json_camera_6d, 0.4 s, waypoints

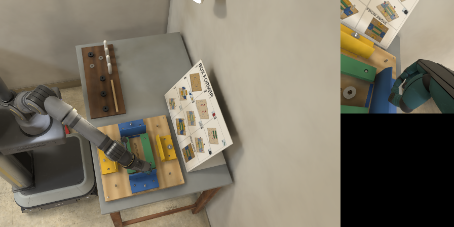R -115 240 1316, -9 47 88, 97 24 -2, 0, tips 14 33 91, 16 44 92, 5 37 63. Base. Camera 1375, 9 -47 -88
{"arm": {"position": [-0.115, 0.240, 1.316], "rotation": [0.221, -0.848, 0.481, 0.971, 0.239, -0.024], "gripper": 0.000, "thumb": [0.014, 0.033, 0.091], "index": [0.016, 0.044, 0.092], "middle": [0.005, 0.037, 0.063]}, "base": [0.000, 0.000, 0.000]}

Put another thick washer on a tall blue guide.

{"arm": {"position": [-0.120, 0.220, 1.322], "rotation": [0.464, -0.759, 0.458, 0.881, 0.450, -0.146], "gripper": 0.018, "thumb": [0.014, 0.018, 0.092], "index": [0.014, 0.060, 0.092], "middle": [0.005, 0.037, 0.063]}, "base": [0.000, 0.000, 0.000]}
